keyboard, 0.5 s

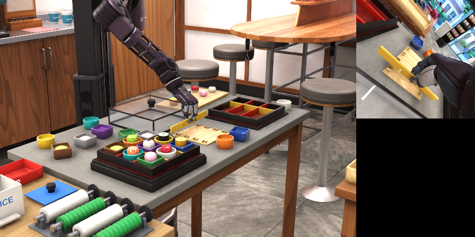R 35 558 1647, 0 100 0, 80 0 -60, 0, tips 13 33 104, 19 46 105, 6 45 106, -8 34 51, -18 33 46. Base. Camera 607, 0 32 95, 100 1 0

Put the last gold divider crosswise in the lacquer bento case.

> d83 r20 w59 q35 j1 ring 0 1 -3 little 0 1 -3
